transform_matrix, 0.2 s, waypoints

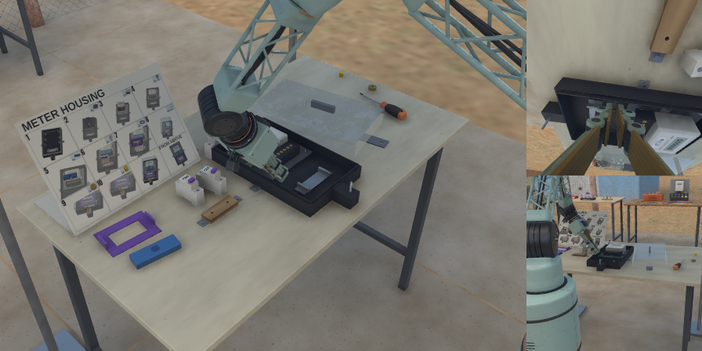R 813 91 71, 0 -57 -82, 100 0 0, 8. Camera 82 963 966, 52 -58 -62, -74 -67 0
matrix: 0.002 1.000 -0.004 0.813 0.820 -0.004 -0.572 0.091 -0.572 -0.002 -0.820 0.071; gripper: 0.008

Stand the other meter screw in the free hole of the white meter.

matrix: 0.002 1.000 -0.004 0.813 0.964 -0.003 -0.267 0.094 -0.267 -0.003 -0.964 0.077
